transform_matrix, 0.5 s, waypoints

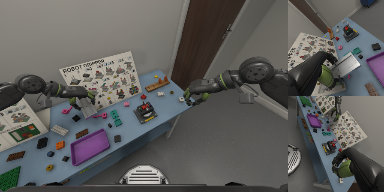R 379 -216 1033, 1 0 -100, 41 91 0, 3, tips 14 38 124, 23 56 124, 6 57 124, -10 43 56, -22 41 51. L 418 305 964, 0 2 -100, -61 79 1, 52, tips 16 -14 124, 23 -81 125, 6 -80 126, -10 -43 56, -22 -42 51. Base. Head 0 49. Camera 99 0 1401, 66 0 -75, 0 -100 0
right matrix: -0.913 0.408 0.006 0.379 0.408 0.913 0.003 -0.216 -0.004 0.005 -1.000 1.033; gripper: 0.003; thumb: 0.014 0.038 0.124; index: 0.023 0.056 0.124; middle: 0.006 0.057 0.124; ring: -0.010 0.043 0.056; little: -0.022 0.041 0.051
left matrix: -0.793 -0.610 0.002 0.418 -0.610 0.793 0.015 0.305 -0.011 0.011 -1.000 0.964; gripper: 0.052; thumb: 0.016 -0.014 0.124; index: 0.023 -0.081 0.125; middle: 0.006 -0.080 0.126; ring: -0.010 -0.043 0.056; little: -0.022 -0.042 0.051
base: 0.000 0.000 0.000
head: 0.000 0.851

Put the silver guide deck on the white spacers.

right matrix: -0.993 -0.121 0.005 0.452 -0.121 0.993 -0.002 -0.044 -0.005 -0.002 -1.000 1.003; gripper: 0.000; thumb: 0.016 0.049 0.120; index: 0.022 0.051 0.122; middle: 0.006 0.051 0.122; ring: -0.010 0.043 0.055; little: -0.021 0.041 0.051
left matrix: -0.793 -0.610 0.002 0.419 -0.610 0.792 0.014 0.306 -0.010 0.010 -1.000 0.965; gripper: 0.037; thumb: 0.017 -0.047 0.116; index: 0.023 -0.064 0.123; middle: 0.006 -0.062 0.121; little: -0.021 -0.042 0.051
head: -0.002 0.850
